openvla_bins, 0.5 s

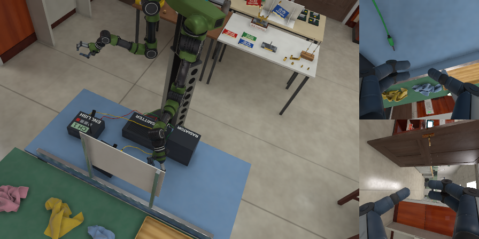R -731 -490 1945, -98 22 -3, -10 -57 -82, 32, tips 0 -25 129, 12 24 131, -12 24 131. L -152 303 1638, -30 79 53, 69 57 -46, 31, tips 0 25 129, 12 -24 130, -12 -24 130. Base. Camera 1631, 16 -60 -78

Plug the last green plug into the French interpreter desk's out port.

127 127 129 128 128 128 65 128 128 128 128 128 128 128 128 128 128 127 128 128 128 128 63 128 128 128 128 128 128 128 128 128 150 58 130
